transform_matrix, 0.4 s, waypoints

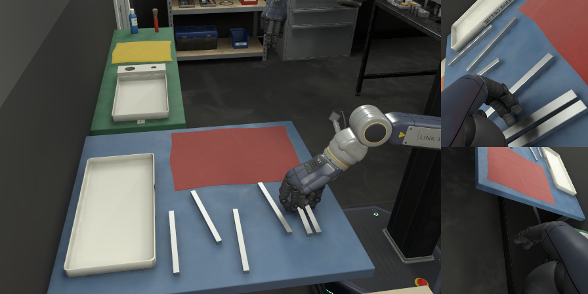R 395 -331 149, 0 0 -100, 51 86 0, 96, tips 15 -12 123, 24 105 124, 6 106 125, -10 40 66, -22 39 60. L 509 358 15, 0 0 -100, -100 0 0, 34, tips 15 -18 124, 24 -72 125, 6 -63 125, -10 -40 66, -21 -39 60. Base. Camera 777 1003 630, -11 -82 -56, -99 14 0
right matrix: -0.863 0.505 0.001 0.395 0.505 0.863 0.001 -0.331 -0.001 0.002 -1.000 0.149; gripper: 0.096; thumb: 0.015 -0.012 0.123; index: 0.024 0.105 0.124; middle: 0.006 0.106 0.125; ring: -0.010 0.040 0.066; little: -0.022 0.039 0.060
left matrix: 0.000 -1.000 0.005 0.509 -1.000 0.000 -0.003 0.358 0.003 -0.005 -1.000 0.015; gripper: 0.034; thumb: 0.015 -0.018 0.124; index: 0.024 -0.072 0.125; middle: 0.006 -0.063 0.125; ring: -0.010 -0.040 0.066; little: -0.021 -0.039 0.060
base: 0.000 0.000 0.000

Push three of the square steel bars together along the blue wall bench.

right matrix: -0.863 0.505 0.002 0.395 0.505 0.863 0.001 -0.331 -0.001 0.001 -1.000 0.149; index: 0.023 0.106 0.124; little: -0.021 0.039 0.060
left matrix: 0.000 -1.000 0.005 0.508 -1.000 0.000 -0.004 0.358 0.004 -0.005 -1.000 0.012; gripper: 0.004; thumb: 0.017 -0.045 0.118; index: 0.022 -0.056 0.122; middle: 0.005 -0.055 0.121; ring: -0.010 -0.040 0.061; little: -0.021 -0.039 0.057
